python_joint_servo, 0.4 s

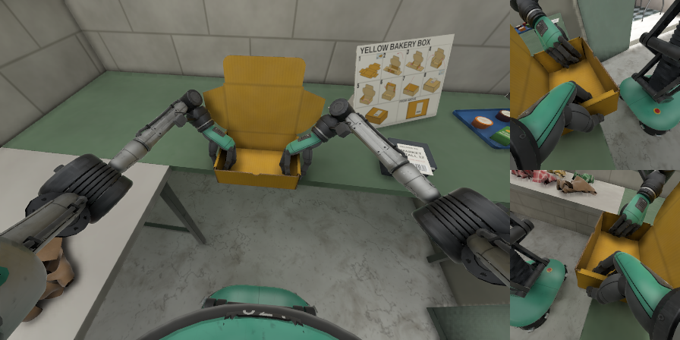R joints 55 23 -46 65 89 -93 -49, 476 -92 34, -44 1 -90, 8 100 -3, 17, tips 16 32 125, 21 62 127, 1 67 129, -17 66 124, -33 89 109. L joints 60 21 -46 51 85 -100 -67, 499 145 23, -38 8 -92, 9 99 5, 3, tips 18 -36 125, 20 -54 125, 5 -54 125, -12 -53 120, -28 -52 109. Torso joints 258. Base. Head 4 46. Camera 122 4 505, 61 5 -79, 7 -100 -1
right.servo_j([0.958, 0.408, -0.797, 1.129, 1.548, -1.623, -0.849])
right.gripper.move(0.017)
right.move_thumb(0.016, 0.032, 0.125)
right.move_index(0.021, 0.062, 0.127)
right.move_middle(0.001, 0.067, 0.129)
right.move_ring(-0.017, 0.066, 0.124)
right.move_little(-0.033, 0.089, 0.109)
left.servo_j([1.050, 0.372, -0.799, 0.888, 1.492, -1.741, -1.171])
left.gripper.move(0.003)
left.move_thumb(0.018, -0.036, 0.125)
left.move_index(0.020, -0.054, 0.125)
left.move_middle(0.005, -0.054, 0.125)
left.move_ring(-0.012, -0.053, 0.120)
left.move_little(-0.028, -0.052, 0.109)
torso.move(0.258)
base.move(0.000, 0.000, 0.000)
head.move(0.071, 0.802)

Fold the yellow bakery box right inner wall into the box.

right.servo_j([0.966, 0.399, -0.798, 1.113, 1.546, -1.621, -0.851])
right.gripper.move(0.000)
right.move_thumb(0.016, 0.042, 0.122)
right.move_index(0.021, 0.048, 0.122)
right.move_middle(0.005, 0.047, 0.121)
right.move_ring(-0.012, 0.051, 0.120)
right.move_little(-0.031, 0.066, 0.112)
left.servo_j([1.079, 0.319, -0.819, 0.745, 1.489, -1.770, -1.196])
left.gripper.move(0.000)
left.move_thumb(0.022, -0.080, 0.098)
left.move_index(0.020, -0.032, 0.114)
left.move_middle(0.005, -0.043, 0.119)
left.move_ring(-0.012, -0.052, 0.120)
left.move_little(-0.027, -0.051, 0.108)
head.move(0.069, 0.802)
